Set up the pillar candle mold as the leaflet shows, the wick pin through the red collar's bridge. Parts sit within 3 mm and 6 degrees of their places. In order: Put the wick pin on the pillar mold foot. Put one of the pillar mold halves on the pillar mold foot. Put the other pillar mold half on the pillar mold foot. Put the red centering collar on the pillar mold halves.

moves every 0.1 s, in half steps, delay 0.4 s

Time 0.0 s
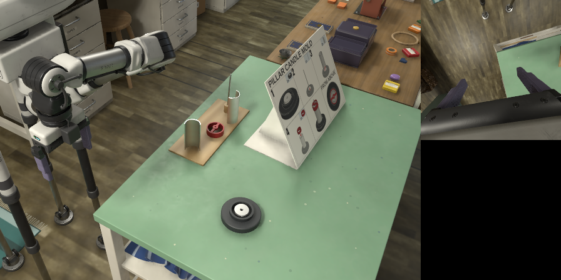C543 R426676422499600499553501585110e470646497

hold
R500496500
R500484500e500484500
R500468500e500466500
R500456500e500456500
R500448500e498454498
R500450500e498456498
R500456500e498458500
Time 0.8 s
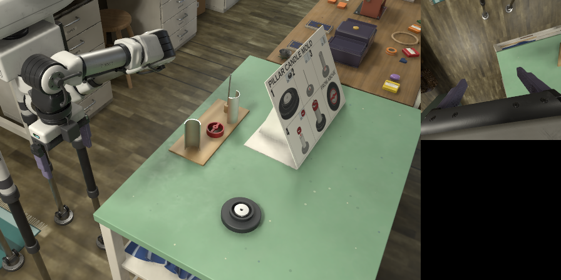C543 R426674422499600499553501585110e469644497

R500464500e500462500
R500462500e500462500
R500464500e500462500
R500462500e500462500
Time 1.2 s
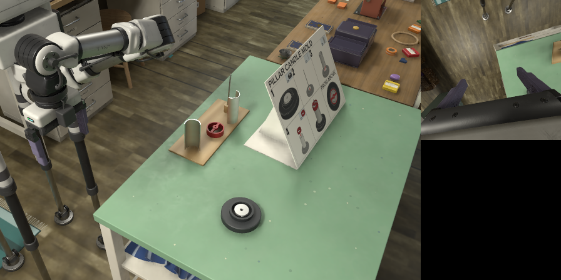C543 R426663422499600499553501585110e469635496

R500462500e500462500
R500468500e502464500
R500482500e504474502
hold
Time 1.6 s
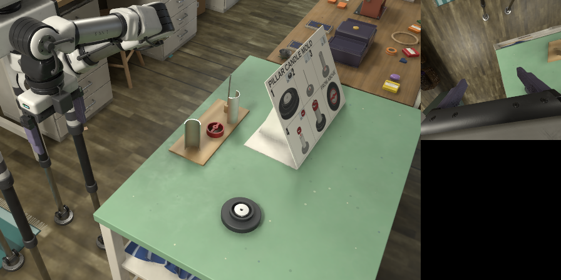C543 R426655422499600499553501585110e469626496

hold
hold
hold
R502500502500500500460
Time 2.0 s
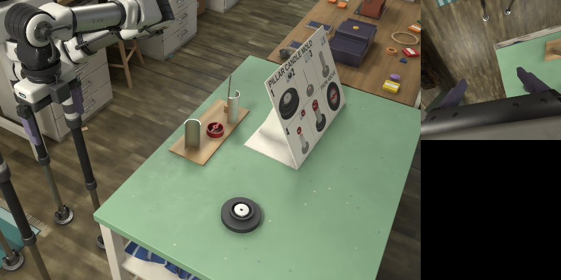C543 R426649422499600499553501585110e470619497

R512504516500498500460
R527510535500494500460
R543514555500490500460
R556516569500488500460
R562518578500488500460e493524606
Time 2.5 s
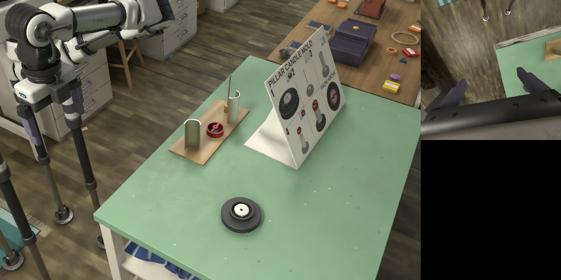C543 R427650423499600499553501585110e470619497

R564522582502488500460e477512619
R564522584502486500500e463504619
R566520582502486500500e457506611
R566520582500486500500e449506605
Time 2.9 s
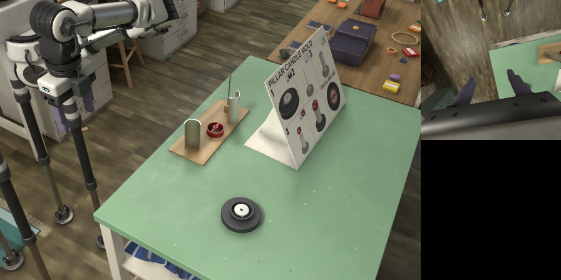C543 R435652433499600499547501588070e472625510

R566522582500486500500e446510595
R564520582502486500500e440504588
R564520582502488500500e438500576
R566520580502488498500e446510567
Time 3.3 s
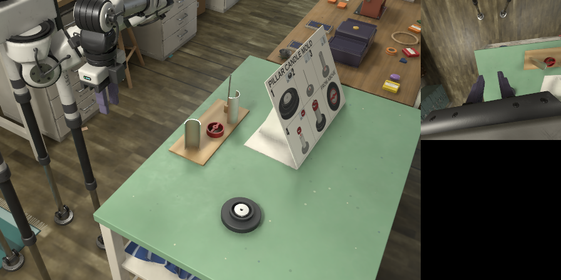C543 R449657451499600499538501592030e465627535

R566520580500486498500e441502559
R566522582500486500500e445504551
R566520582500486500500e455512541
R566520582502486500500e453496533
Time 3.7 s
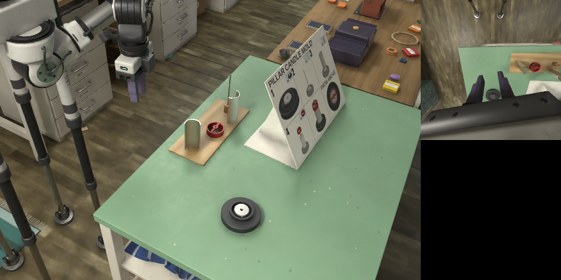C543 R464662469499600499529501596030e452629555

R566522582502486498500e459494527
R566520582500486498500e473510523
R566520582500486498500e482520518
R566520582502486500500
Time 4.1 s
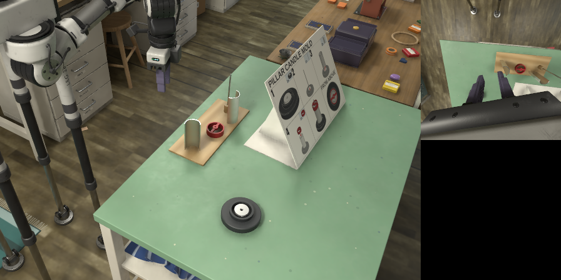C543 R478666487499600499519501598030e441631566

R566520580502486500500
R566520580500486498500
R568522580500486498500
R568520580500486498500
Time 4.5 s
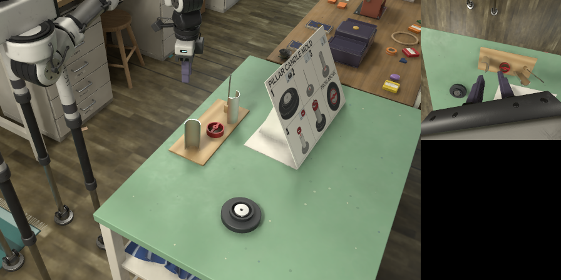C543 R492671506500600499509501600030e435633572

R566520578502488498500
R562518572502488498500
R556516563500490498500
R541512547500492500500
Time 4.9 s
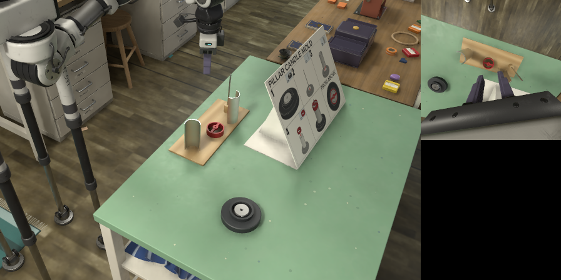C543 R506676524500600499498501600030e434637573

R527508529500494500500
R514504512
hold
R502500500502500498500
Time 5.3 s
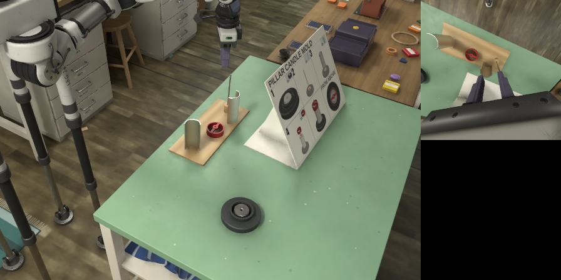C543 R519680540500600500489500599030e437640572

R500498500
hold
hold
hold
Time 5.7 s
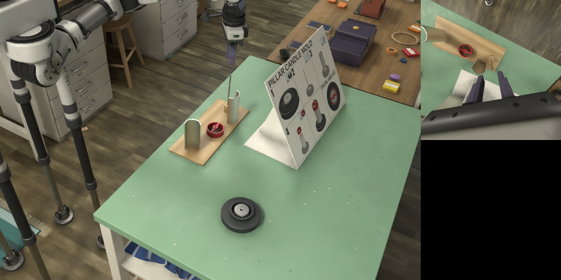C543 R523681544500600499487500599030e439641571

R502520500
R504542500
R504558500
R506564500498500500500
